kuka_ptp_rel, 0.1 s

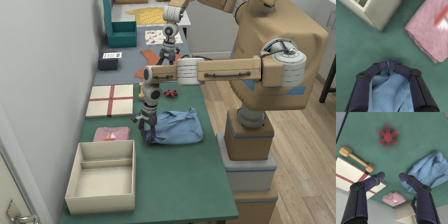R joints 105 39 -116 113 -59 -2 28, 397 -228 951, 15 15 -98, -71 71 0, 32, tips 0 -25 146, 0 24 146. L joints 85 -8 -121 50 -62 3 -73, 485 105 842, 17 8 -98, 67 -74 5, 1, tips 0 2 145, 0 -16 145. Torso joints 556. Base. Camera 393 1047 1694, -1 -80 -60, -100 2 -1

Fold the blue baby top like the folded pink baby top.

R: PTP_REL {A1 0.14, A2 0.28, A3 -0.01, A4 0.07, A5 -0.07, A6 0.12, A7 -0.19}
R: GRIP(32.3)
L: PTP_REL {A1 0.75, A2 0.64, A3 0.60, A4 2.15, A5 -0.35, A6 -0.83, A7 0.58}
L: GRIP(0.0)
